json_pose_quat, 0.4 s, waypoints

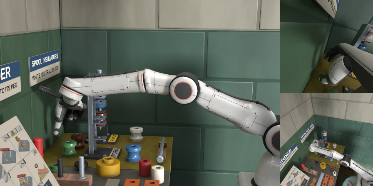R 923 -208 100, 38 -17 -91, 7 -97 22, 71, tips 21 20 177, 34 113 178, 9 113 178, -14 57 94, -30 55 84. Base. Camera 311 1323 570, 17 -97 -20, -99 -17 0
{"arm": {"position": [0.923, -0.208, 0.100], "rotation": [0.100, 0.975, 0.055, 0.189], "gripper": 0.071, "thumb": [0.021, 0.020, 0.177], "index": [0.034, 0.113, 0.178], "middle": [0.009, 0.113, 0.178], "ring": [-0.014, 0.057, 0.094], "little": [-0.030, 0.055, 0.084]}, "base": [0.000, 0.000, 0.000]}

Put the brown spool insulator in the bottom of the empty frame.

{"arm": {"position": [0.911, -0.198, 0.110], "rotation": [0.123, 0.974, 0.161, 0.099], "thumb": [0.022, 0.020, 0.177], "little": [-0.030, 0.055, 0.085]}}
